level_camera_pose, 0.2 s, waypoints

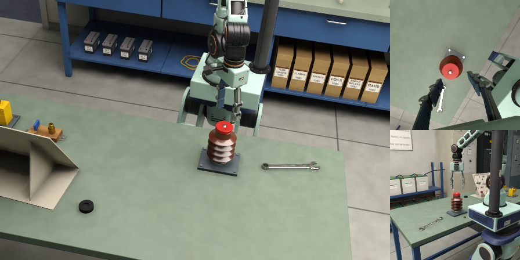R 182 978 1286, 2 100 1, -51 0 86, 73. Base. Camera 1205, 5 64 77, 100 -8 0
R545745571502600501449500586073 B500500500

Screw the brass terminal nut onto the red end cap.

R546744572501600501448500586073 B413500499
